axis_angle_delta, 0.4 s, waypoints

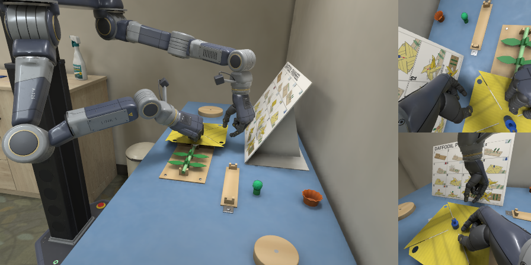R 466 -25 828, -5 67 -74, 100 8 1, 1, tips 15 35 124, 16 59 126, 7 43 74, -9 40 66, -22 39 59. L 590 -6 842, -43 34 -84, -65 52 55, 14, tips 15 -26 124, 15 -67 125, 6 -43 74, -10 -40 66, -22 -39 60. Base. Camera 617 -838 1182, -14 91 -39, 99 17 3

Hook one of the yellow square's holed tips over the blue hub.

right position: -0.1 0.0 -0.4; rotation: -0.79 0.58 0.21 0.6; gripper: 1.0; thumb: -0.2 -0.7 0.1; index: -0.2 0.6 0.1; middle: 0.0 0.0 0.0; ring: 0.0 0.0 0.0; little: 0.0 0.0 0.0
left position: -1.1 0.6 -1.8; rotation: -0.18 0.02 0.98 2.5; gripper: 1.4; thumb: 0.0 0.0 0.0; index: 0.0 0.0 0.0; middle: 0.0 0.0 0.0; ring: 0.0 0.0 0.0; little: 0.0 0.0 0.0
base: 0.0 0.0 0.0
